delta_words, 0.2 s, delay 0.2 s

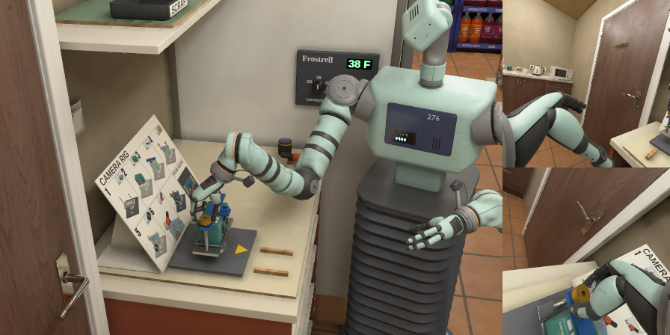R -123 789 1186, 0 100 0, -94 0 -33, 19, tips 12 17 105, 13 61 105, 5 38 59. L 368 769 1078, -87 45 19, 33 25 91, 81, tips 13 10 103, 18 -89 104, 3 -89 105. Base. Camera 952, 0 48 88, 100 1 0

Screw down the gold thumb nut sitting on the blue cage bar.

R down 1 close 11t483508500i516492500m500500500 L right 0 tipaway 0 B500500500
